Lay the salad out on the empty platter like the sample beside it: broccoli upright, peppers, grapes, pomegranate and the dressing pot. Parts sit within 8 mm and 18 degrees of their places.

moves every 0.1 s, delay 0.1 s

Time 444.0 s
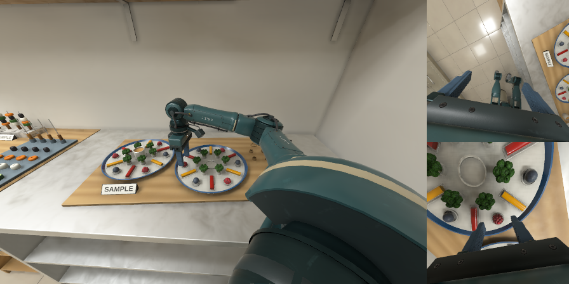C532 R471590366500600500481500402056e543551351 L375517263500600500566500576110e409487201 E451532

R547491487
R553497485
R554499484
R554500484
R554500484
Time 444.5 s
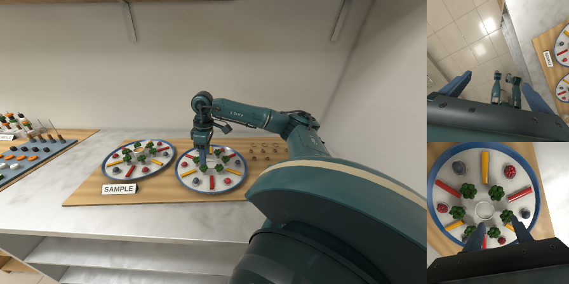C532 R495585359500600500481500402056e567547345 L375517263500600500566500576110e409487201 E451532

R554500484
R554500484
R554499484e544484453
R554499484e539487449
R553500485
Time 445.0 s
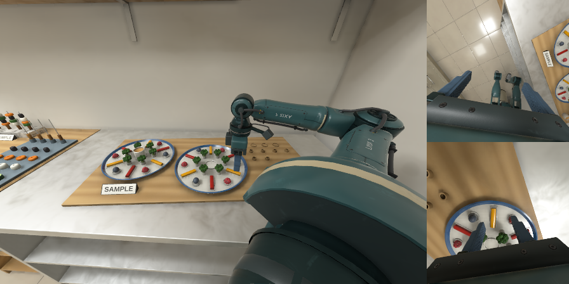C532 R525585351500600500482500402056e595538323 L375517263500600500566500576110e409487201 E451532

R554500485
R554500485
R552501485e518497442
R549503486e512503448
R541504488
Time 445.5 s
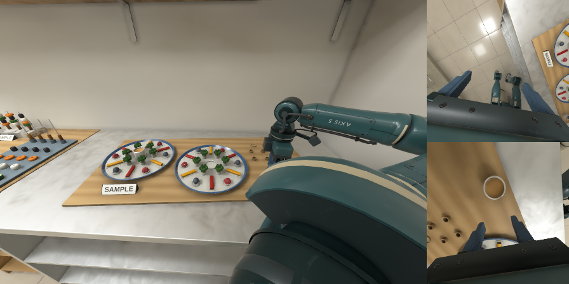C532 R555586343500600500482500402056e610532292 L375517263500600500566500576110e409487201 E451532

R529504492
R517504495
R507502498
hold
hold
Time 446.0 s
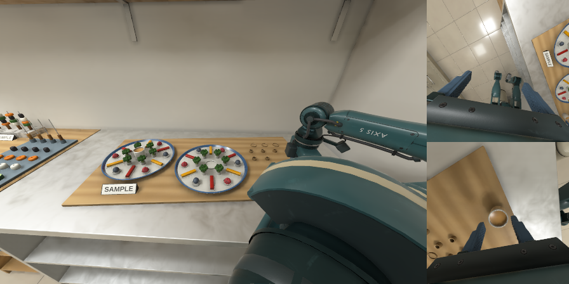C532 R568588338500600500482500402056e612533277 L375517263500600500566500576110e409487201 E451532

hold
hold
R500506499
R499513499500501501500
R500517499
R500519499
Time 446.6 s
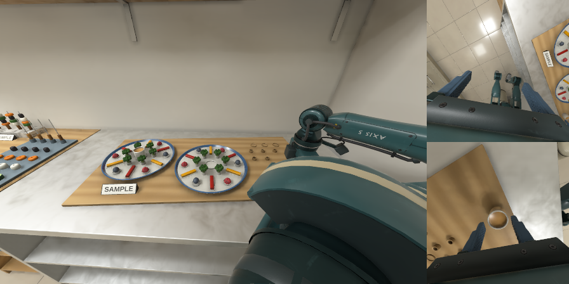C532 R568591338500600500481500402056e612533277 L375517263500600500566500576110e409487201 E451532

R500515500
R500510500
hold
R500501500
hold
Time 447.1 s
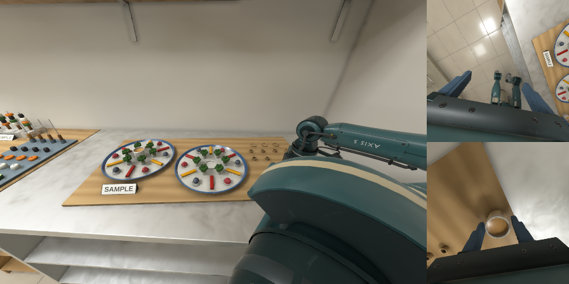C532 R568597338500600500481500402056e612534278 L375517263500600500566500576110e409487201 E451532

hold
R500500500500500500496
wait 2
R500500500500500500496
hold
R500500500500500500496
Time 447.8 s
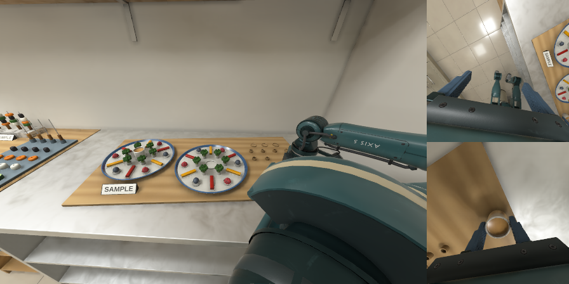C532 R568597338500600500481500402048e612534278 L375517263500600500566500576110e409487201 E451532

hold
hold
R500495500
R499487500500500500496e500503500
R496476502500499500500
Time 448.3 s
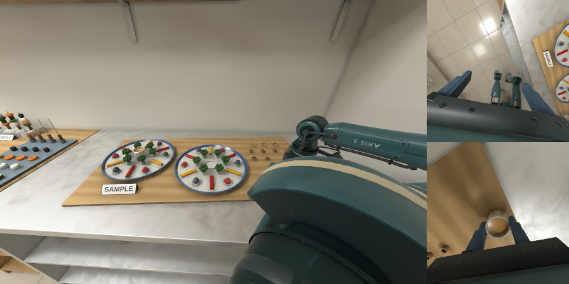C532 R568597338500600500481500402047e612534278 L375517263500600500566500576110e409487201 E451532

R491463505500497500500
R480463509500495500500
R467475514500494500500
R457488518500494500500
R452496521500495500500e485504558
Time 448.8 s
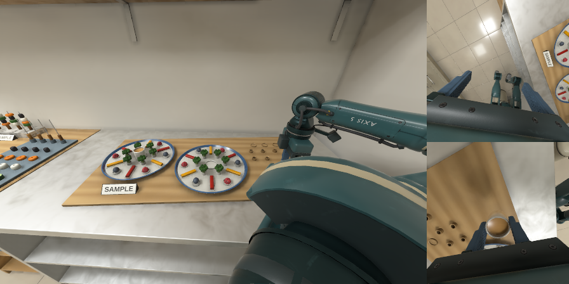C532 R559581342500600500487500401047e610532287 L375517263500600500566500576110e409487201 E451532

R450500522500495500500
R449501522500495500500
R449501522500495500500
R448501522500495500500
R448501522500495500500
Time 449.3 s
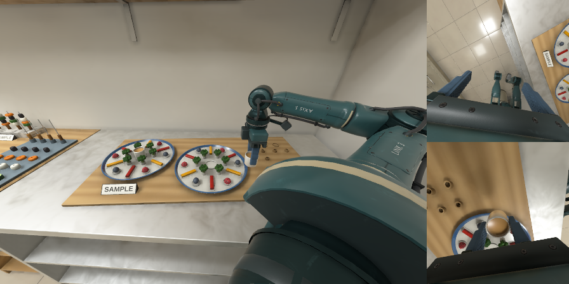C532 R532580353500600499497499400047e598535319 L375517263500600500566500576110e409487201 E451532

R449501522501495501500
R451502521501495501500
R455504519500496500500
R464505515500497500500
R476505510
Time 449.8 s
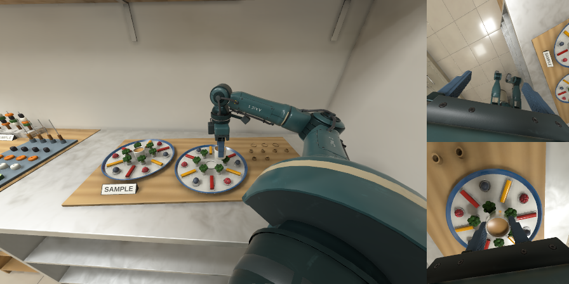C532 R505581365500600499506499400047e573546342 L375517263500600500566500576110e409487201 E451532

R487504506
R495502502
hold
hold
hold
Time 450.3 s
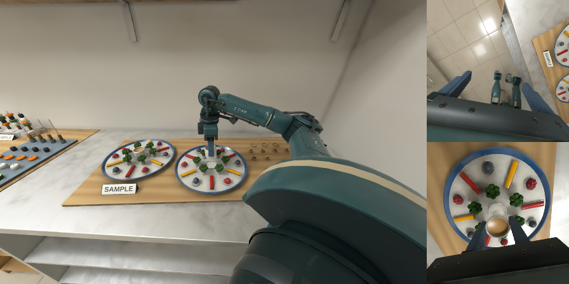C532 R498582368500600500507500400047e566548345 L375517263500600500566500576110e409487201 E451532

hold
R501507501
R501516501
R501523500
R500525500
R500520500
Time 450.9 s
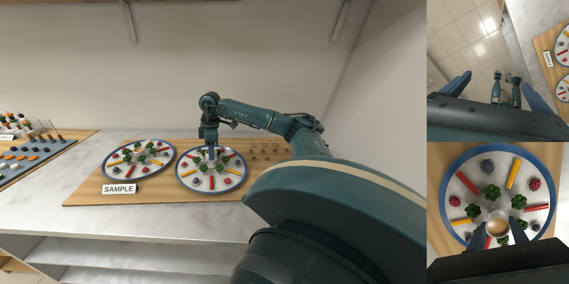C532 R498589368500600500507500400047e567549345 L375517263500600500566500576110e409487201 E451532

R500513500
R500505500
hold
R500501500
hold
R500501500500500500510
hold
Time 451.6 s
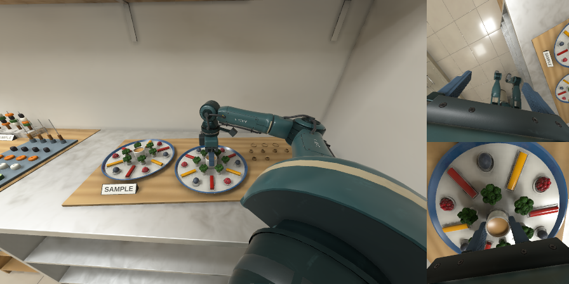C532 R498595368500600500507500400047e568550344 L375517263500600500566500576110e409487201 E451532

hold
hold
R500499500
R500491500
R499481500e498493502
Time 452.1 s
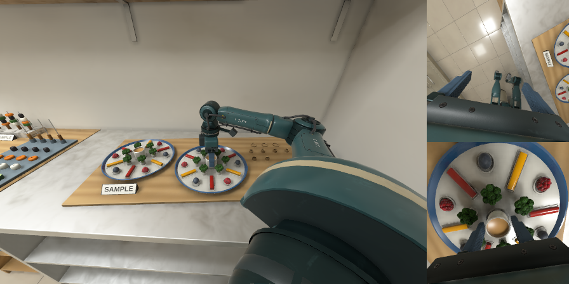C532 R498595368500600499507499400057e568550344 L375517263500600500566500576110e409487201 E451532

R496467499
R492456497
R482454493
R473457489
R468463487e465485511 Le500499500
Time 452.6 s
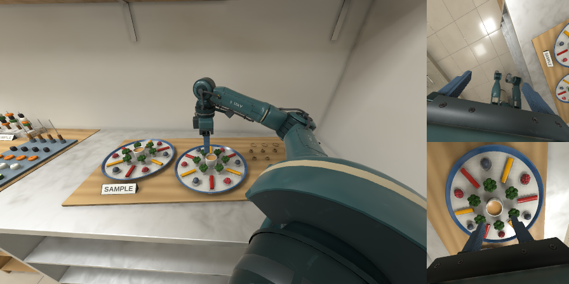C532 R492574366500600500507500400057e562547347 L375517263500600500566500576110e409487201 E451532

R469469488e470478508 Le500499500
R477478491501500500500e477483505
R486487494e487490502
R494494498e493494501
Re498497500
